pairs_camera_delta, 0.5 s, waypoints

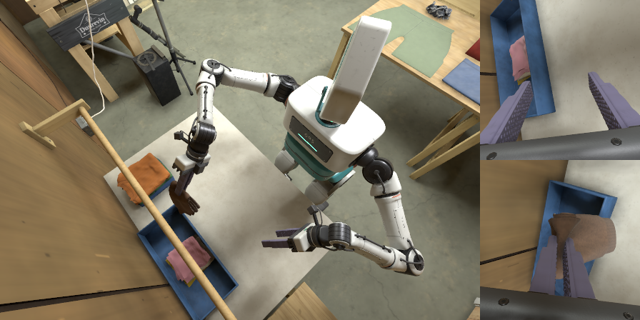R -219 112 902, -42 76 51, 55 -23 80, 9. L 121 290 906, -67 26 69, 67 -19 72, 79. Base. Camera 1152, -4 -42 -91

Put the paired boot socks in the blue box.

R: position x=-124 y=+135 z=+15 rotation rx=-10.4 ry=-8.3 rz=+5.5 grip=-5 | L: position x=+0 y=+0 z=+0 | base forward=+0 left=+0 turn_left=+0.0
